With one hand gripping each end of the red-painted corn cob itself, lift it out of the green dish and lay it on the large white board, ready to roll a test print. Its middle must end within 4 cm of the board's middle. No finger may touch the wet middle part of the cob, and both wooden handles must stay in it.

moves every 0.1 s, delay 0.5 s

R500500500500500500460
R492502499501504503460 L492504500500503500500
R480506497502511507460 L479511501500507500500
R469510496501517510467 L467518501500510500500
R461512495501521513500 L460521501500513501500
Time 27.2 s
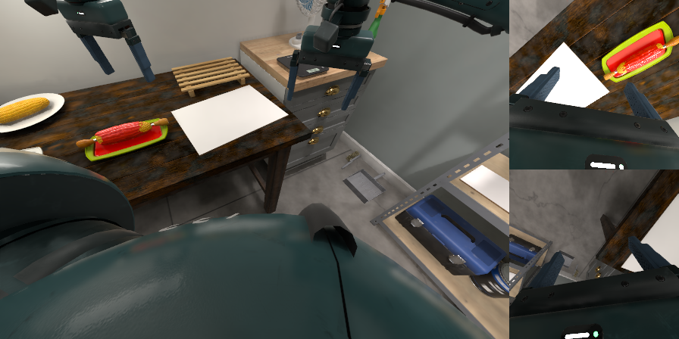C553 R539553341500600500405500532110e589510288 L427548357499600500405499532110e391498292

R458513494501523515500 L457523501499515501500
R458512494500523516500 L456523502499515501500
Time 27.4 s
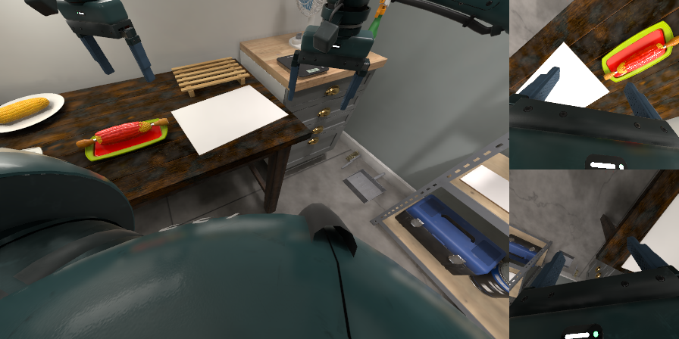C553 R538553341499600500406499533102e589510288 L427548357499600500405499532110e391498292

R457512494498523516500 L455523502500514501500
R457512494497523516500 L455523502500514501500
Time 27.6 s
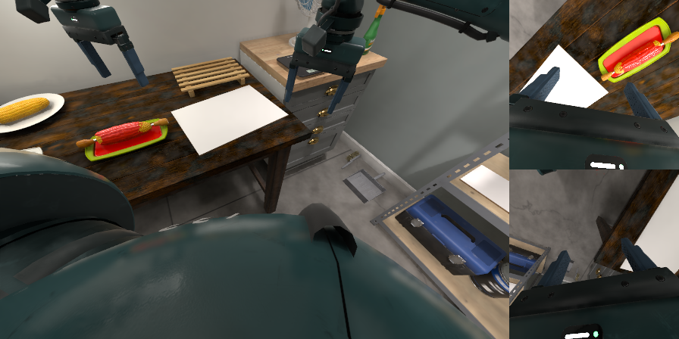C553 R534554341495600502408495540088e590511288 L423550358499600499407499536110e388501292

R458512494496522517500 L456523501499515502500
R458511494495521518500 L456523501499515502500
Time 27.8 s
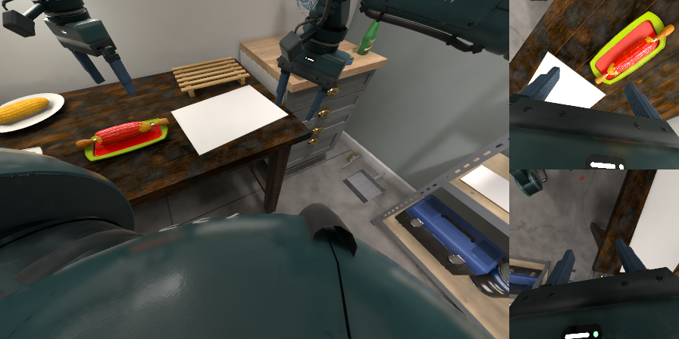C553 R524558339483598505420484557066e589513289 L412556358499600499412499548110e385507290

R459511494494520518500e493512505 L458525501499514501500
R459511494492519517500e491511505 L460529501500514501500
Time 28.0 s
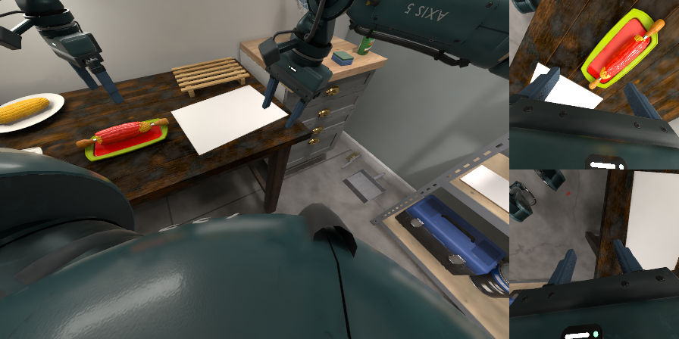C553 R514561338473596509434475571064e589516290 L402561358499600499419500558110e381514288

R463510495492518516500 L468531501500513502500e500525499
R467509495493515515500 L479532501499512502500
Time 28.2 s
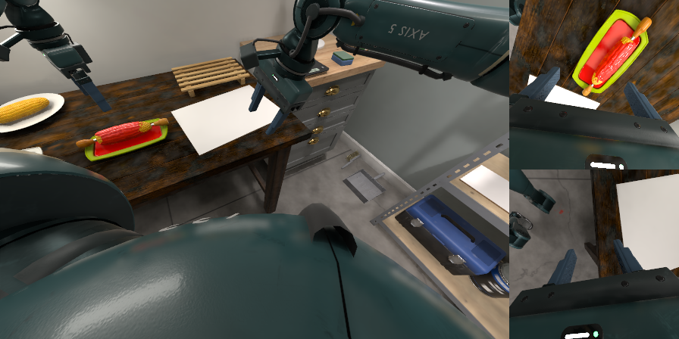C553 R505563337463592512451470582064e588519291 L393566358498600499426500567110e379522287

R474507496494512512500 L488528501499510501500
R479506497494509510500 L495524501500507500500
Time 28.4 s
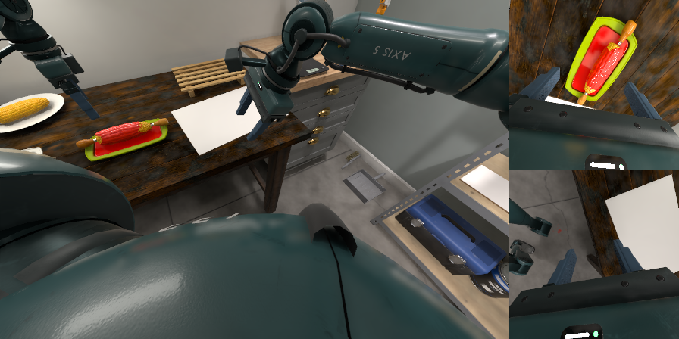C553 R498565336455588514464468588064e587522292 L385570359497600498432500573110e378528286

R486503498496506507500 L499516500500504501500
L500506500500502501500
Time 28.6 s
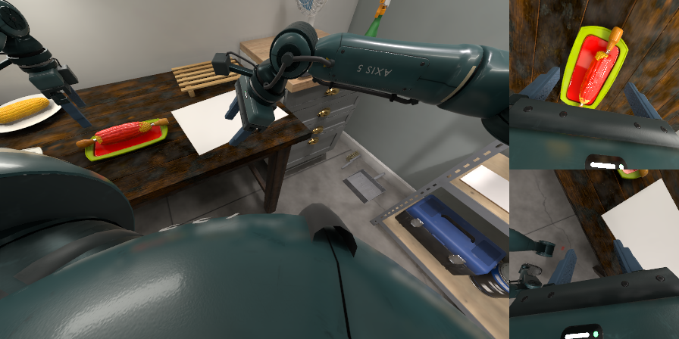C553 R486568335444581517486471595064e585524293 L375578359497600498442500582110e378536286

L500500500
hold
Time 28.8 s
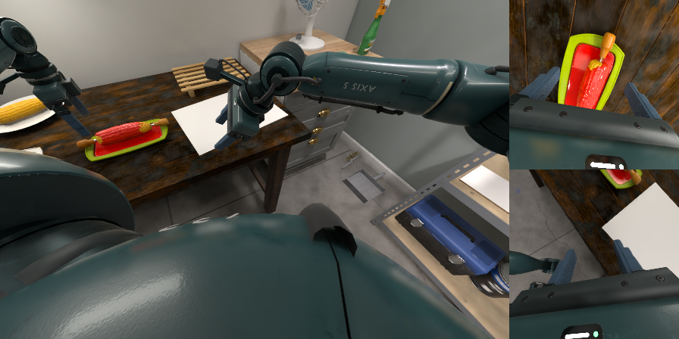C553 R479571334438576519499475597064e583527294 L371585359496600497450500587110e378539286

R500500500
R496502500499501502500 L500505499
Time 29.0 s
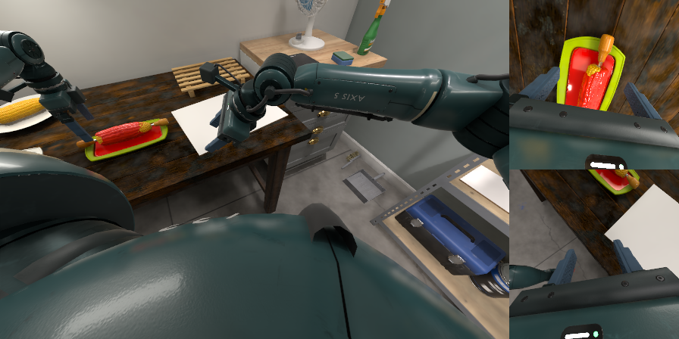C553 R476571333435573520505478597064e581529295 L370589359496600497453501588110e378540286

R490504499497504504500 L500513496
R484508499495507507500 L499521495
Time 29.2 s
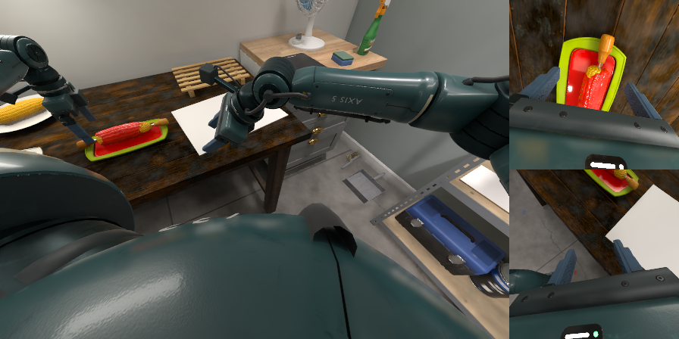C553 R475572333434572521508480598064e581530295 L370591359495600497455500589110e378541286

R479510498494509510500 L499526496
R479509498493509511500 L500525498500499500500
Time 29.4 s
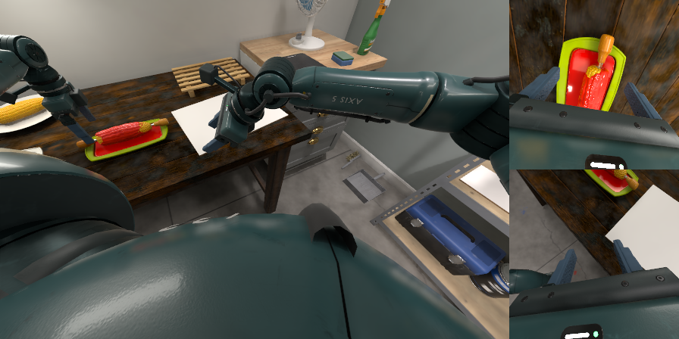C553 R475572333434572521508479598064e581530295 L370591359495600497455500589110e378541285

R481508498493507510500 L500521500
R485507499495506508500 L499516500
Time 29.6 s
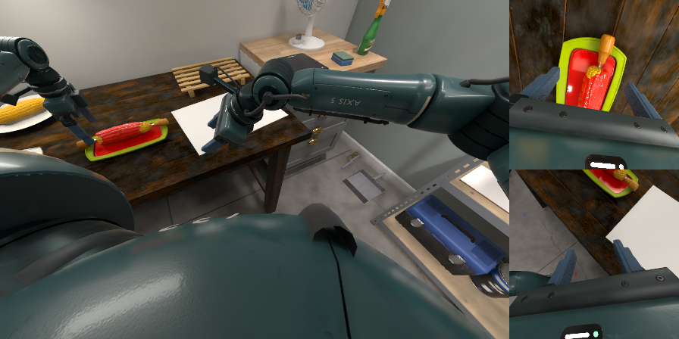C553 R473572333432571521510481598064e581531295 L370592358495600497455500589110e378542285

R488505499496504507500 L500511500
R493503499497502504500 L500508499
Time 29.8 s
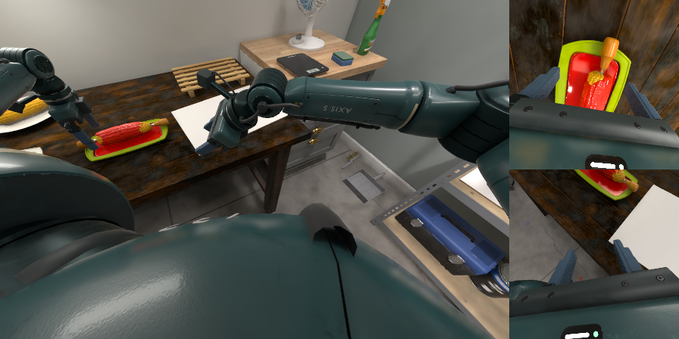C553 R469574333429567522517486597064e579532296 L370598357495600497455500589110e378546284

L500508498500502500500
L500508496501504500500
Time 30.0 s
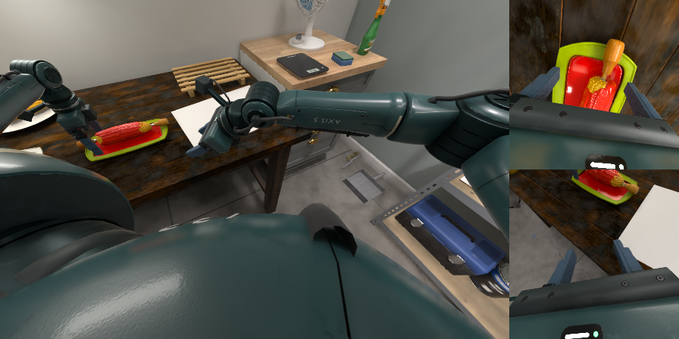C553 R465576332426563523524493597064e577536296 L370603357495600497454500589110e378549283

R499500500 L500508494500505501500
L501508492500505501500
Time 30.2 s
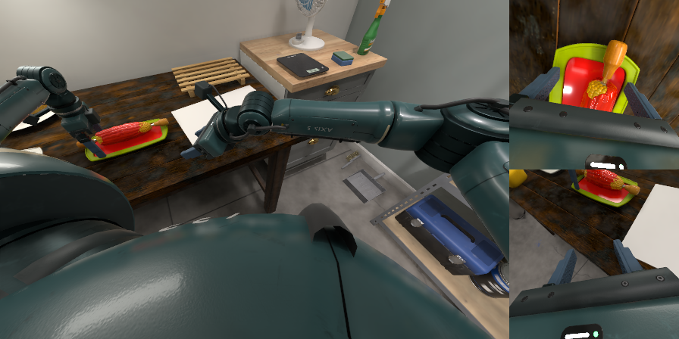C553 R461578332423559524529498596064e575539297 L370605357495600497454500589110e379550284

L501508491500507501500
L501508490500508501500
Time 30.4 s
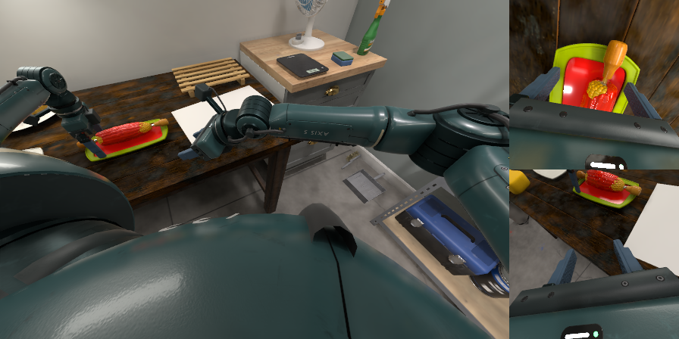C553 R460578332422558524530500595064e574541297 L370605357496600497454501589109e379550284

L503508489501509501500
L504508488501510501500
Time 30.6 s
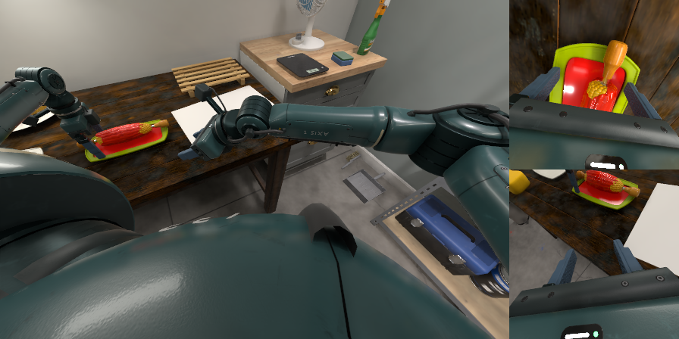C553 R460578332422558524530500595064e574541297 L370605356496600498457501591110e378551283

L505508489501511501500
L507508490500511501500
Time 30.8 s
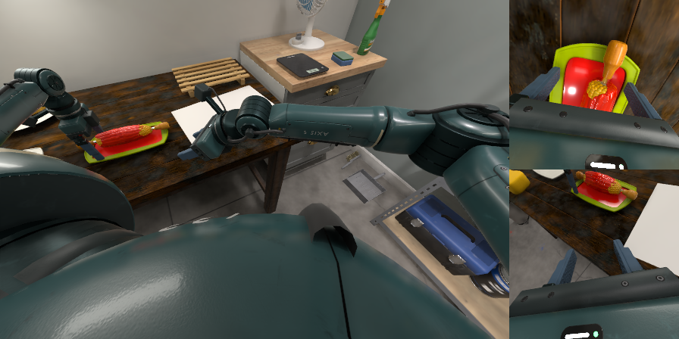C553 R460578332422558524530500595064e574541297 L371605355496600498461501592109e378552282

L508508490501511501500
L510508490501511500500
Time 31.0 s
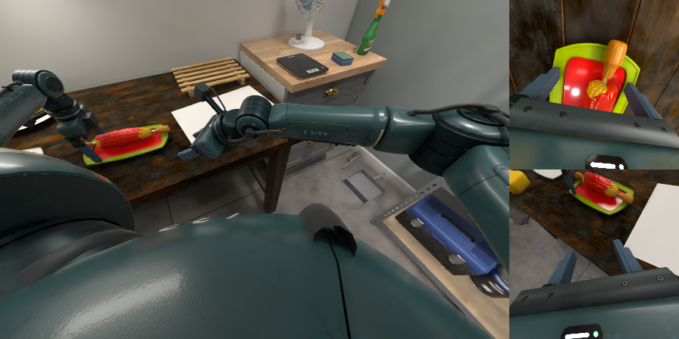C553 R460578332422558524530500595064e574541297 L371605353496600498467501595110e378553280

L512508491501511500500
L514508492501510500500
